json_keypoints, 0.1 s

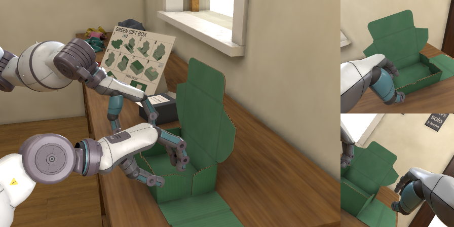R 592 -225 143, 62 9 -78, 77 13 63, 30, tips 21 33 153, 30 84 154, 6 83 155. L 584 34 111, 8 -27 -96, -100 -8 -6, 56, tips 22 -20 153, 30 -96 154, 6 -96 154. Base. Camera 407 -845 535, 28 88 -38, 95 -30 -1
{"right": {"points": [517.6, -236.3, 235.8, 573.1, -228.3, 126.7, 611.6, -221.7, 158.4], "thumb": [21.3, 32.8, 153.2], "index": [29.7, 83.5, 154.3], "middle": [5.6, 83.5, 154.6]}, "left": {"points": [574.5, 66.1, 226.5, 546.2, 31.3, 108.9, 621.5, 37.4, 113.4], "thumb": [21.9, -20.1, 152.9], "index": [29.9, -96.3, 154.4], "middle": [5.6, -96.2, 154.5]}, "base": [0.0, 0.0, 0.000]}

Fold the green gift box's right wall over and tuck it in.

{"right": {"points": [516.9, -257.3, 217.3, 573.4, -252.4, 108.7, 612.3, -249.7, 140.7], "thumb": [21.5, 32.7, 153.4], "index": [29.9, 84.0, 154.5], "middle": [5.6, 83.3, 154.6]}, "left": {"points": [574.4, 64.5, 225.6, 545.6, 30.4, 107.9, 621.5, 36.2, 112.3], "thumb": [21.7, -20.1, 152.9]}}
